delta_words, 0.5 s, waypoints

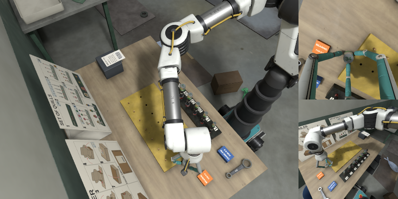R 126 910 205, 0 100 0, -57 1 82, 44, tips 0 -28 200, 24 14 200, -25 14 200. Base. Camera 946, -3 87 50, 100 4 0

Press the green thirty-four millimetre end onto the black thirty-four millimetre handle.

R right 0 close 28t500510500i491495500m509495500 B500500500
